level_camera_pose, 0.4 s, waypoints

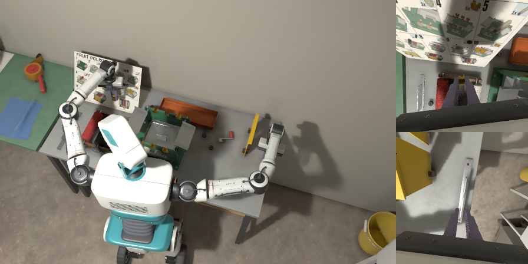R 390 1738 863, -8 97 -24, 94 -1 -35, 19. L -443 1657 1239, -5 100 2, 100 5 -4, 18. Base. Camera 1832, 2 85 52, 100 -2 0
R597934466492597476594499465019 L389914560495600502600505496018 B500500500

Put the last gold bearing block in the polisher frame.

L408909556503600500588497453000
